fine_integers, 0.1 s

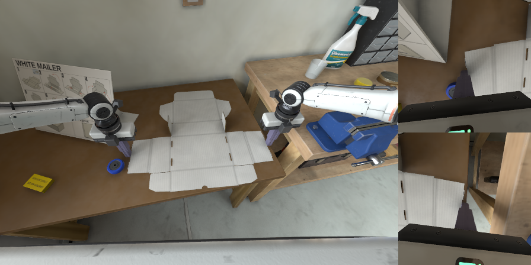R 509 -310 12, 0 -4 -100, 7 -100 4, 0. L 468 282 12, 0 4 -100, 7 -100 -4, 0. Base. Head -1 53. Camera 143 -2 572, 60 -1 -80, -2 -100 0
50873,-30955,1245,30962,1021,7,0,46755,28175,1245,-30965,-1044,3,0,0,0,0,-222,9237

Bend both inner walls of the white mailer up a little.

50879,-30373,2340,30643,1093,51,0,46849,27605,2241,-30656,-1105,44,24,1,-7,-1,-219,9237
